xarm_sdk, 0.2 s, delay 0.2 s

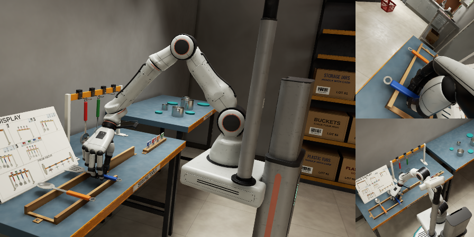R 515 262 42, -1 0 -100, -16 99 0, 13, tips 22 48 176, 34 82 178, 9 82 178, -14 57 93, -30 55 83. Base. Camera -292 1181 595, 44 -87 -23, -87 -47 10
arm.set_servo_cartesian([514.6, 261.9, 41.7, -180.0, -0.4, -170.8])
arm.set_gripper_position(83)
arm.move_thumb(21.5, 47.5, 176.3)
arm.move_index(33.5, 82.0, 177.9)
arm.move_middle(9.2, 82.2, 177.6)
arm.move_ring(-13.9, 57.3, 92.7)
arm.move_little(-30.0, 55.4, 83.5)
base.move(0.0, 0.0, 0.0)

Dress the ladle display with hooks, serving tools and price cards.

arm.set_servo_cartesian([515.2, 260.9, 70.5, -180.7, -0.4, -171.5])
arm.set_gripper_position(0)
arm.move_thumb(26.0, 85.3, 160.3)
arm.move_index(29.8, 61.8, 169.8)
arm.move_middle(7.6, 62.1, 167.5)
arm.move_ring(-13.8, 57.1, 85.8)
arm.move_little(-28.9, 56.9, 78.2)
base.move(0.2, -0.1, 0.0)
